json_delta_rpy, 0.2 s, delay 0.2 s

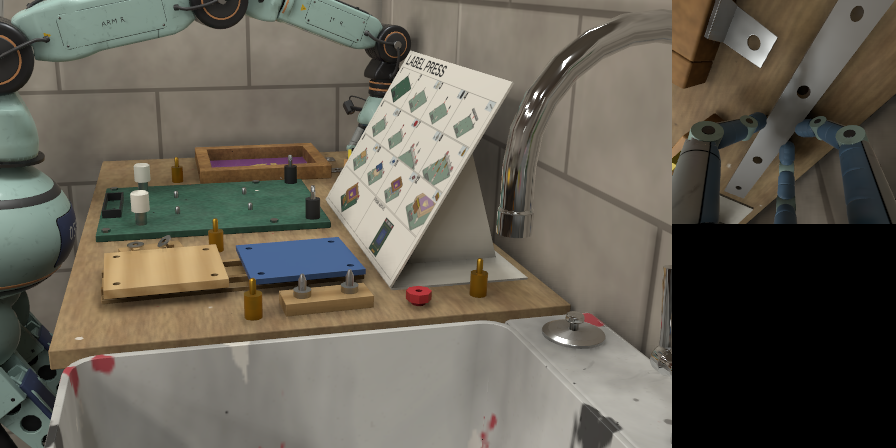R 651 111 13, -6 -1 -100, 100 8 -6, 31, tips 0 -29 146, 16 13 143, -15 13 143. Base. Camera 239 -1384 391, 20 93 -30, 98 -21 1

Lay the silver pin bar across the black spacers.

{"arm": {"position": {"x": -1.4, "y": -0.4, "z": 21.4}, "grip": 0.11, "index": {"index_x": 1.2, "index_y": -0.8, "index_z": 1.0}, "middle": {"middle_x": -1.1, "middle_y": -0.7, "middle_z": 1.2}}}
